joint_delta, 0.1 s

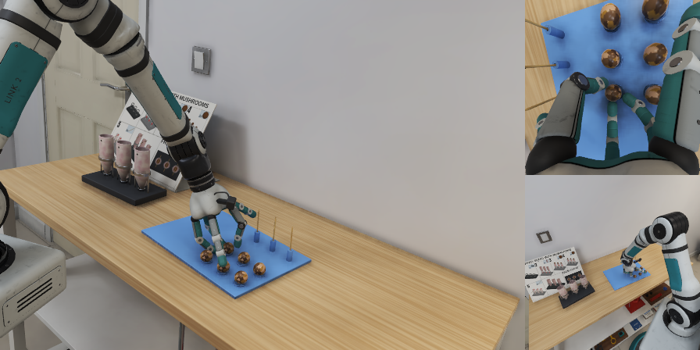R joints 23 22 120 -45 31 -77, 494 -281 853, 8 -42 -90, -1 90 -43, 34, tips 0 -24 147, 111 -36 130, 15 20 147, -15 20 147, -112 -37 129. Torso joints 595. Base. Camera -403 -588 1372, 91 24 -34, 30 -95 11

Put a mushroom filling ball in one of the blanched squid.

R499503501495497507476t500508500i502499498m493491500r507490500l500500500 B500500500
